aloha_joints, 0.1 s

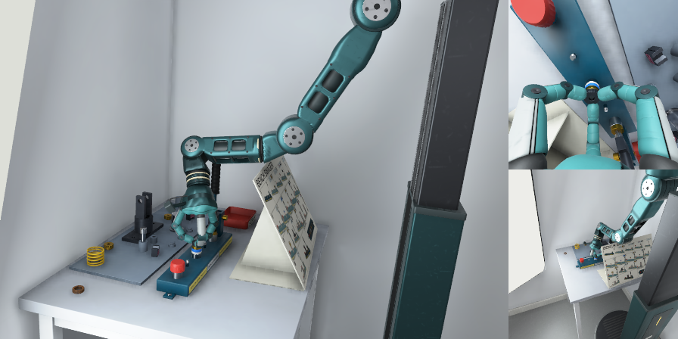R joints -6 20 62 36 -100 65, 446 105 64, 0 0 -100, 52 -85 0, 19, tips 0 -20 136, 14 8 136, -14 8 136. Torso joints 839. Base. Camera 53 1152 563, 23 -94 -25, -96 -26 8
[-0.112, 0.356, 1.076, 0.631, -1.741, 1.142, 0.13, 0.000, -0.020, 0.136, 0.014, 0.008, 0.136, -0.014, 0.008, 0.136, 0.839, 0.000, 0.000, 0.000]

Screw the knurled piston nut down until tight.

[-0.109, 0.338, 1.104, 0.652, -1.703, 1.208, 0.03, 0.000, -0.005, 0.126, -0.007, -0.004, 0.118, 0.006, -0.003, 0.118, 0.839, 0.000, 0.000, 0.000]
